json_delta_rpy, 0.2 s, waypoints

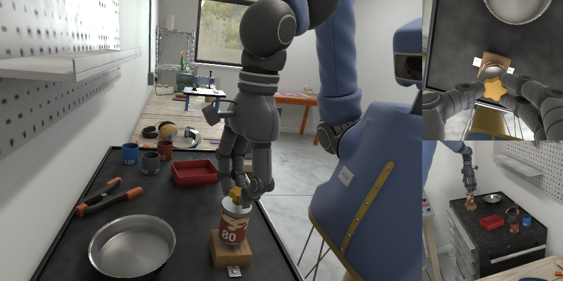R 560 175 153, -1 0 -100, 24 -97 0, 20, tips 0 -22 176, 15 21 178, -15 20 177. Camera 685 535 385, -16 -92 -36, -99 13 10

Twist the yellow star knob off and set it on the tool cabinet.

{"arm": {"position": {"x": -1.2, "y": -1.0, "z": 3.0}, "rotation": {"roll": 0.1, "pitch": -0.3, "yaw": 26.5}, "grip": 0.03, "thumb": {"thumb_x": 0.0, "thumb_y": 15.3, "thumb_z": -6.5}, "index": {"index_x": 0.0, "index_y": -10.0, "index_z": -3.8}, "middle": {"middle_x": 0.0, "middle_y": -11.1, "middle_z": -4.2}}}
